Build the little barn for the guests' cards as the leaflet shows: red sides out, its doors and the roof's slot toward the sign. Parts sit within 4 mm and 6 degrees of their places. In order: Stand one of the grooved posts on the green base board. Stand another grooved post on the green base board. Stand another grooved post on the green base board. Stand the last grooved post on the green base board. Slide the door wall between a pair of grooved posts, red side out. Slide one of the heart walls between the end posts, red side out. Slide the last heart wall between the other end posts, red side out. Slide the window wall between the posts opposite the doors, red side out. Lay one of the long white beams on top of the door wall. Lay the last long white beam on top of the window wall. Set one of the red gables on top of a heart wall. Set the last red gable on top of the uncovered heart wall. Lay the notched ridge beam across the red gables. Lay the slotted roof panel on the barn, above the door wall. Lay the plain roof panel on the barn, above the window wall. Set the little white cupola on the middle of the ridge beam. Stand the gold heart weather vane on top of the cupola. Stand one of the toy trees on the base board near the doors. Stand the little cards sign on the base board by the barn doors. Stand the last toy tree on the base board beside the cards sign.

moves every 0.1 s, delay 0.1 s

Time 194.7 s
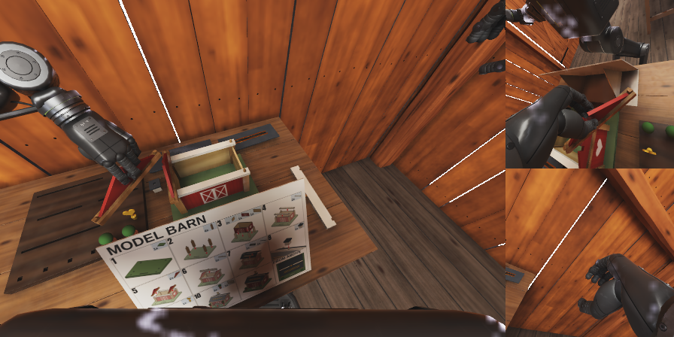C553 R594532336491586550485450585040t515520624i521574625m504574625r488575622l473577609e639546237 L429588314495600501414495550002t517459624i522441624m503444621r490460566l478461560e369549268 E500552

B493499432
B494499437
B494499443
B495499451
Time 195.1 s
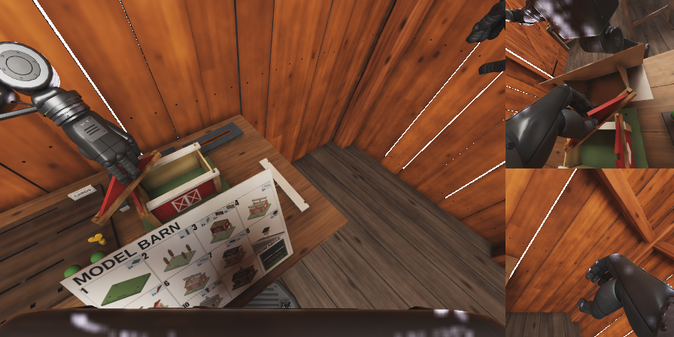C553 R594532336491586550485450585040t515519624i521574625m504574625r488575622l473577609e639546234 L429588314495600501414495550002t517459624i522441624m503444621r490460566l478461560e370549270 E500552

B496499458
B497500467
B497500477
L499500501 B498500486
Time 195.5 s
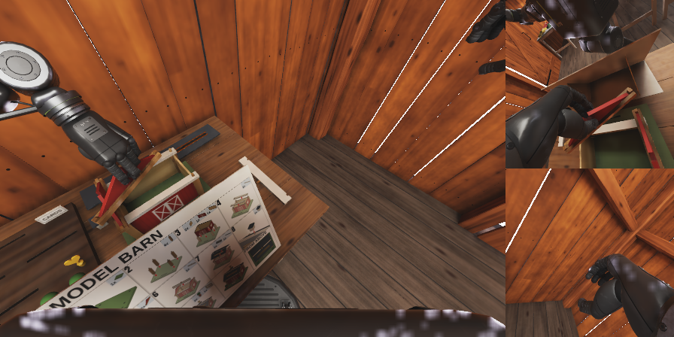C553 R594532336491586550485450585040t515520624i521574625m504574625r488575622l473577609e639546237 L429588314495600501414495550002t517459624i522441624m503444621r490460566l478461560e369549268 E500552

hold
hold
hold
hold
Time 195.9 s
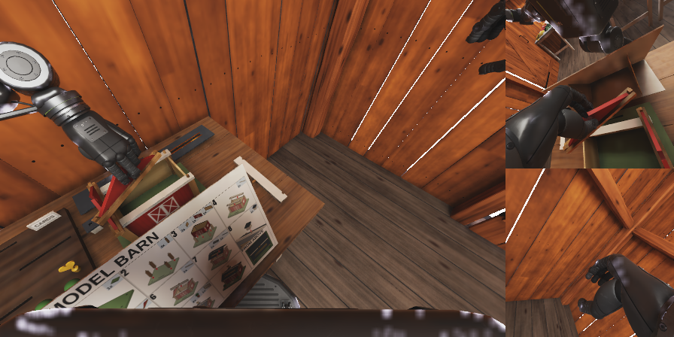C553 R594532336491586550485450585040t515520624i521574625m504574625r488575622l473577609e639546237 L429588314495600501414495550002t517459624i522441624m503444621r490460566l478461560e369549268 E500552

hold
L500500501
L501501504500496500500
L503503509500491500500
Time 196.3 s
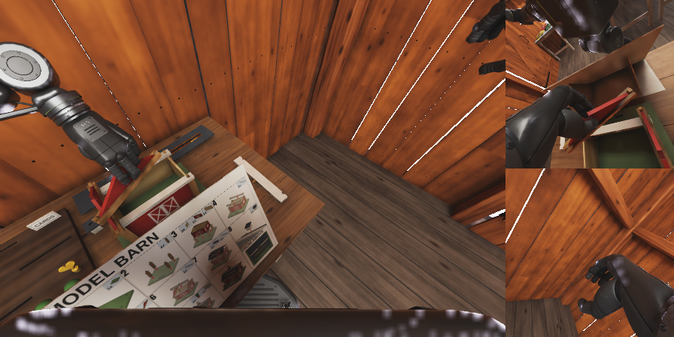C554 R594532336491586549485450585040t515520624i521574625m504574625r488575622l473577609e639546237 L429588315495600501413495549002t517459624i522441624m503444621r490460566l478461560e369549268 E500552

L505506516500484501500
L507509523500478501500
L509511528500474501500
L509511530500471501500
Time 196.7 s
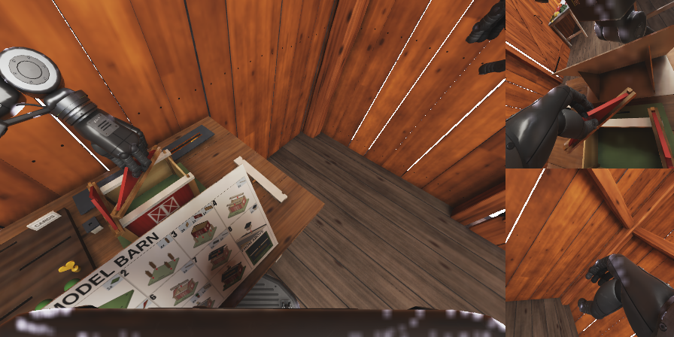C554 R594532336491586549485450585040t515520624i521574625m504574625r488575622l473577609e639546237 L431591321494600500404494528002t517459624i522441624m503444621r490460566l478461560e369550269 E500552

L509512530500470501500
L509512529501470501500
L509512530501470501500
L508512529500470501500e503498507
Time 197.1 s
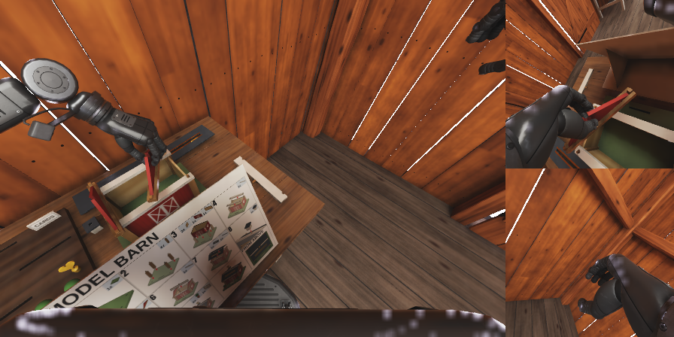C554 R594532336491586549485450585040t515520624i521574625m504574625r488575622l473577609e639546237 L435597334493600496402493483002t517459624i522441624m503444621r490460566l478461560e371551272 E500552

L508512529500470500500
L508512529500471500500
L507514525500474501500
L505515520500478501500
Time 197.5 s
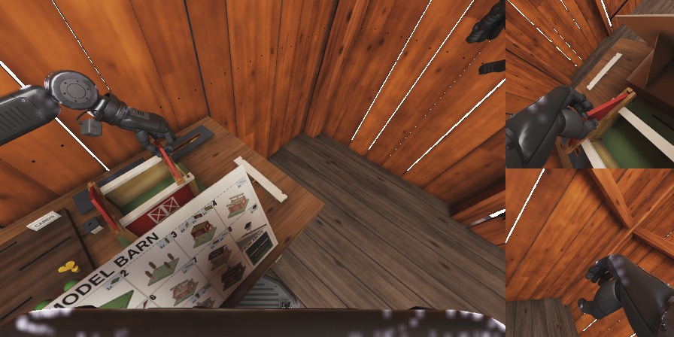C554 R594532336491586549485450585040t515520624i521574625m504574625r488575622l473577609e639546237 L438601344494600493414492450002t517459624i522441624m503444621r490460566l478461560e372551275 E500552

L503512513501486500500
L501509507501493500500
L500505502500497500500
hold
